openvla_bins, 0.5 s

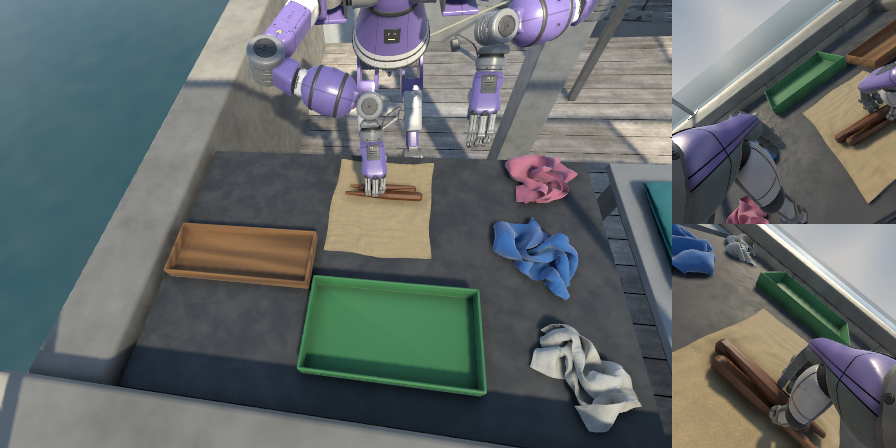R 121 -111 1007, 10 52 85, -1 85 -52, 27, tips 15 26 125, 21 67 125, 4 67 125, -13 68 122. L 341 -241 891, 10 52 85, 15 -85 51, 80, tips 15 1 125, 21 -95 126, 4 -94 125, -12 -95 121. Base. Camera 1647, -11 -52 -85

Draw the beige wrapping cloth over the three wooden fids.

126 122 119 128 128 128 72 128 128 128 128 128 128 128 128 128 128 128 128 124 130 132 128 128 128 193 128 125 128 128 129 128 128 130 128 128 131 128 128 128 128
